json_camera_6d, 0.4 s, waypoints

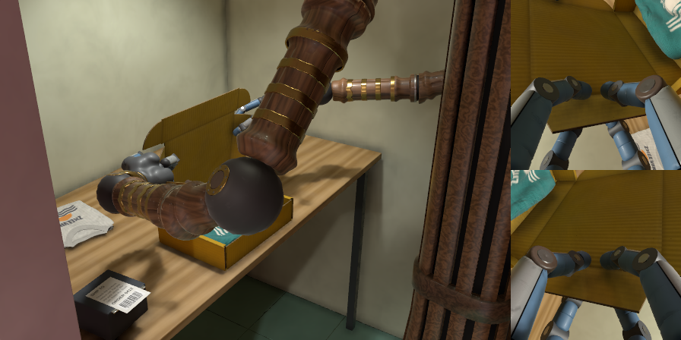R -48 -103 1622, -85 47 -24, -51 -84 19, 24, tips 0 -22 179, 21 0 179, 0 22 179, -22 0 179. L -229 9 1393, 15 -13 98, 67 74 0, 23, tips 0 22 178, 21 0 179, 1 -21 178, -20 -1 178. Base. Camera 829, -1 -90 -43
{"right": {"position": [-0.048, -0.103, 1.622], "rotation": [0.109, -0.288, -0.951, -0.512, -0.836, 0.195], "gripper": 0.024, "thumb": [0.000, -0.022, 0.179], "index": [0.021, 0.000, 0.179], "middle": [0.000, 0.022, 0.179], "ring": [-0.022, 0.000, 0.179]}, "left": {"position": [-0.229, 0.009, 1.393], "rotation": [0.728, -0.657, -0.197, 0.669, 0.743, -0.004], "gripper": 0.023, "thumb": [0.000, 0.022, 0.178], "index": [0.021, 0.000, 0.179], "middle": [0.001, -0.021, 0.178], "ring": [-0.020, -0.001, 0.178]}, "base": [0.000, 0.000, 0.000]}

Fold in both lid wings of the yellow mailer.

{"right": {"position": [-0.048, -0.098, 1.615], "rotation": [0.140, -0.291, -0.946, -0.535, -0.827, 0.175], "gripper": 0.030, "thumb": [0.000, -0.025, 0.179], "index": [0.025, 0.000, 0.179], "middle": [0.000, 0.025, 0.179], "ring": [-0.028, -0.001, 0.179]}, "left": {"position": [-0.220, 0.008, 1.397], "rotation": [0.726, -0.656, -0.206, 0.670, 0.743, -0.003], "gripper": 0.030, "thumb": [0.000, 0.025, 0.179], "index": [0.025, 0.000, 0.179], "middle": [0.000, -0.025, 0.179], "ring": [-0.029, 0.001, 0.178]}, "base": [0.000, 0.000, 0.001]}
